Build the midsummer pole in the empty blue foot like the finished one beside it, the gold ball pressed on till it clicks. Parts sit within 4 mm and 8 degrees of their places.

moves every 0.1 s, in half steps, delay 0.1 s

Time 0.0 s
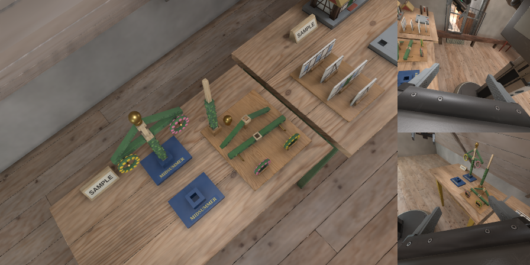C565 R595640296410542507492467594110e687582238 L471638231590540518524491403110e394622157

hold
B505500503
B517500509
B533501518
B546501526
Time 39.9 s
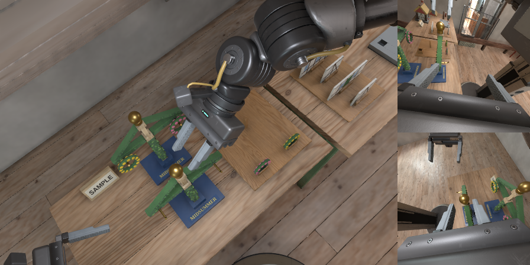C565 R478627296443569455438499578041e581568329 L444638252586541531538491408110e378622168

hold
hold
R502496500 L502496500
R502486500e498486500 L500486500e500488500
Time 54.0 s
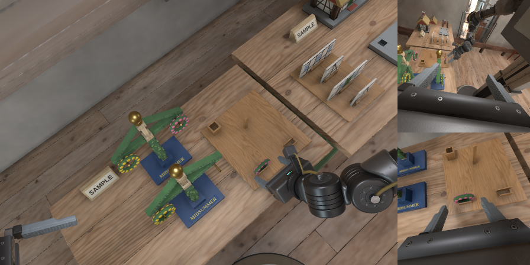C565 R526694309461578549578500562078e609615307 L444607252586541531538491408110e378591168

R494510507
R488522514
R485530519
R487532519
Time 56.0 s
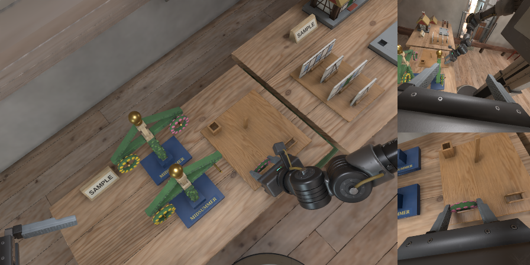C565 R521702314460578549578501562059e604617307 L444607252586540531538491408110e378591168

R477420476
R460414461
R449414450500500498500
R442416444
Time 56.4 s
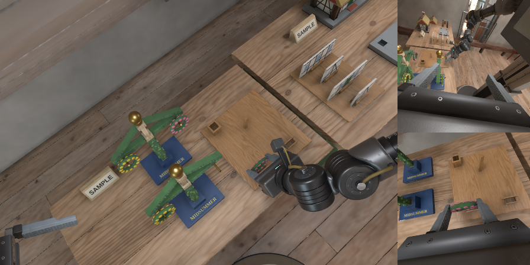C565 R517688310460578549578501562059e604613310 L444607252586541531538491408110e378591168

R442418444
R443420446e484594417
R449422450e463584425
R449434466500500500500e445552455
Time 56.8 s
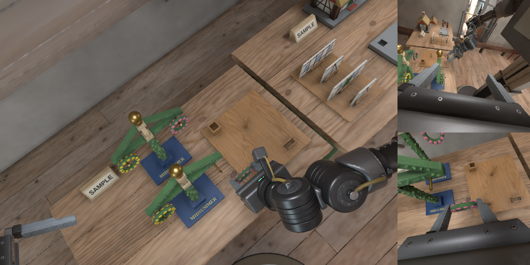C565 R506671299461579548578500563059e600625300 L444607252586540531538491408110e378591168

R455460491
R466482506
hold
hold
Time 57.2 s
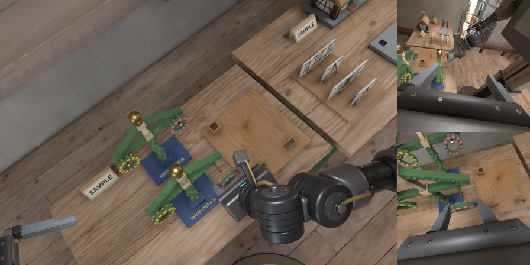C565 R497662295461579548578500563059e591634293 L444607252586540531538491408110e378591168

hold
hold
hold
hold
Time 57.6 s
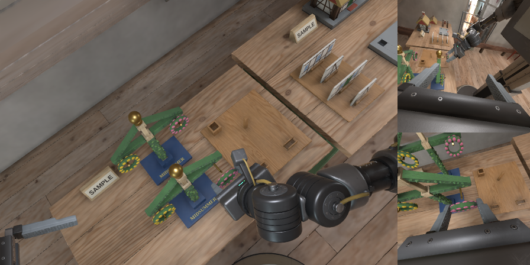C565 R497662295461578548578500563059e590634293 L445607252586541531538491408110e378591168

R488502514
R479502526500500502500
R476508529
R479512526
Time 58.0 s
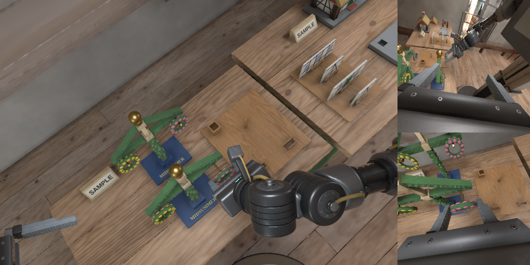C565 R495662298461579548578500563059e589635291 L444607252586541531538491408110e378591168

R485516519
R491516510
R497510505
hold
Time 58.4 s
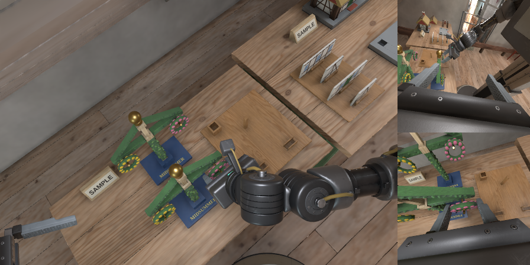C565 R491665301461578548578501563059e588637288 L444607252586540531538491408110e378591168

hold
hold
hold
R500500500500500500519
hold
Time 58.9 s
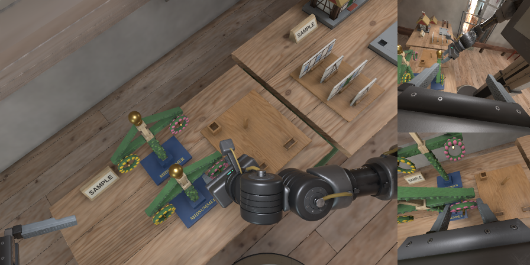C565 R491665302461578548578501563059e588637288 L444607252586540531538491408110e378591168

hold
hold
hold
hold
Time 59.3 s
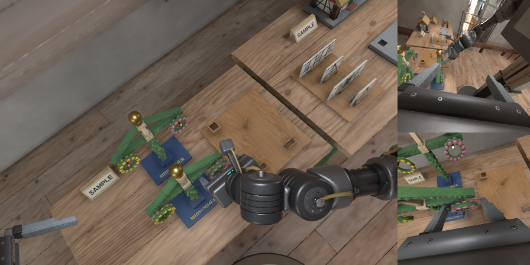C565 R491665302461578548578501563078e588637288 L444607252586540531538491408110e378591168

R505490495
R514474485
R531462477
R553460476
R576468484e566478517
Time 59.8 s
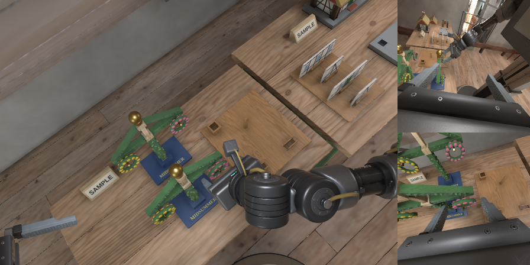C565 R494661299460578548578501563078e589636289 L444607252586540531538491408110e378591168

R593480493
R597490502500500500500
R594494503
R580496502
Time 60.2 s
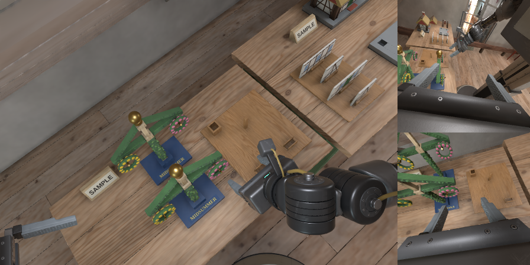C565 R511656297460578548578501563078e605631292 L444607252586540531538491408110e378591168

R558498500
R534498503
hold
R504500501
